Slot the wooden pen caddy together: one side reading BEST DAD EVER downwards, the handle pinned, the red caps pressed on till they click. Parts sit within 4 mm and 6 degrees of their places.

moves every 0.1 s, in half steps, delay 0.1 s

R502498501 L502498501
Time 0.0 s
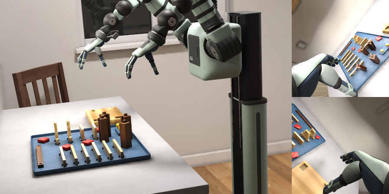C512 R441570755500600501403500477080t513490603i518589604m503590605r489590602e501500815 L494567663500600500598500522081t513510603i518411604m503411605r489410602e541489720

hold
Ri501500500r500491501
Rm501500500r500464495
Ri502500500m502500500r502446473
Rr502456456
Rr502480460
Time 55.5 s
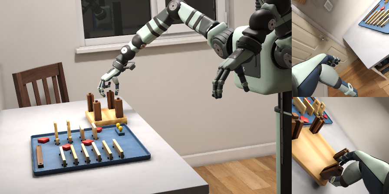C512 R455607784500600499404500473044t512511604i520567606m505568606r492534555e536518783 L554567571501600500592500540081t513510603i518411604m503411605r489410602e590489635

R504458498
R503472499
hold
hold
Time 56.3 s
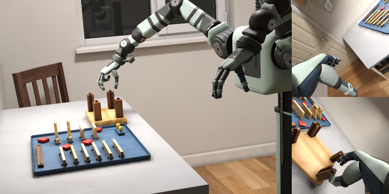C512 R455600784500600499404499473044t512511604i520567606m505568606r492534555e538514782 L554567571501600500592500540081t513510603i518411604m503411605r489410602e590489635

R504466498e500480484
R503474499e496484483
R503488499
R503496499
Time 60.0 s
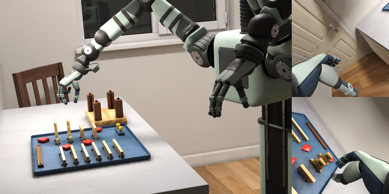C512 R423596695500600500405500468023t512521604i520557606m505557606r492534555e503505714 L546567526501600500587500550081t513510603i518411604m503411605r489410602e574489594

R503510380500506500500t500504499i500497499m500497499r500499500
R502514382500506500500t500497501i500501500m501501501r500500501
R502520379500504500500
R502528382499504502500
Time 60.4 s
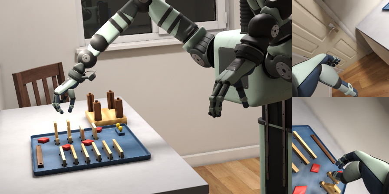C512 R423599669500600500404500472017t513524604i520554605m505554605r492534556e498507695 L546567526501600500587500550081t513510603i518411604m503411605r489410602e574489594

R501534391499504502500t500499500m500501500
R502540405500504500500
R502546424
R504548448500502500500
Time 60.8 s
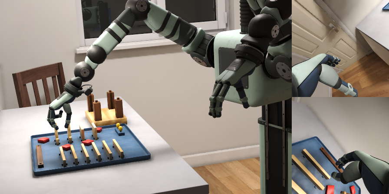C512 R422607646500600500403500475020t513523604i520555605m506556605r492534556e494515679 L546567526501600500587500550081t513510603i518411604m503411605r489410602e574489594

R503546472
R502536489
R501522498
R502510501
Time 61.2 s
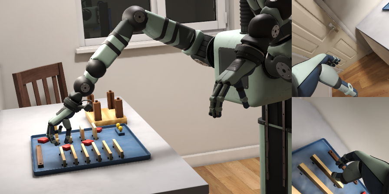C512 R422616640500600501403500476020t513523604i520555605m506556605r492534556e492521674 L546567526501600500587500550081t513510603i518411604m503411605r489410602e574489594

hold
hold
R502498501
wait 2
R502510501499502502500
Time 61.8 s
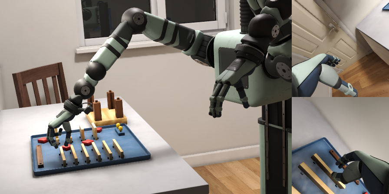C512 R422617640500600500403500476020t513523604i520555605m506556605r492534556e491521674 L546567526501600500587500550081t513510603i518411604m503411605r489410602e574489594

R503520502
R503528502
R502530501
R502522501
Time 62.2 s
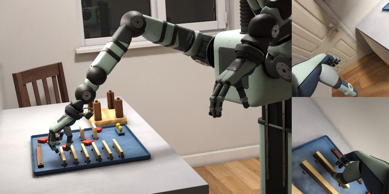C512 R422623640499600500403499477020t513523604i520555605m506556605r492534556e490525673 L546567526501600500587500550081t513510603i518411604m503411605r489410602e574489594

R503512499
R503504499
R502500501
hold
hold
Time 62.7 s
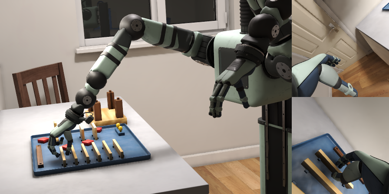C512 R422625640499600500403499476020t513523604i520555605m506556605r492534556e489527673 L546567526501600500587500550081t513510603i518411604m503411605r489410602e574489594

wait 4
Rt500508501i498496500m498495501
hold
Rt501509500i499496500
Ri500496500m499494499
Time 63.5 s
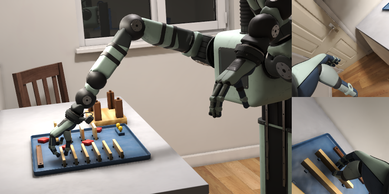C512 R422625640499600500403499476009t513530605i518552605m504551606r492534556e489527673 L546567526501600500587500550081t513510603i518411604m503411605r489410602e574489594

Rt500503499i500496500m500494499
Rt500504499i499496500m500493499
Rt500506498i499496500m500493498
Rt500509497i499496499m500493497
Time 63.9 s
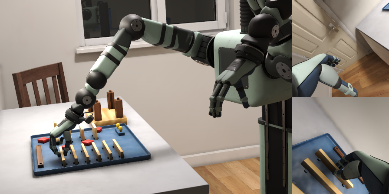C512 R422625640499600500403499476006t513530605i518549606m503548607r492534556e489527673 L546567526501600500587500550081t513510603i518411604m503411605r489410602e574489594

Rt500511496i500496499
Rt500513496i500496499
Rt500515495
hold
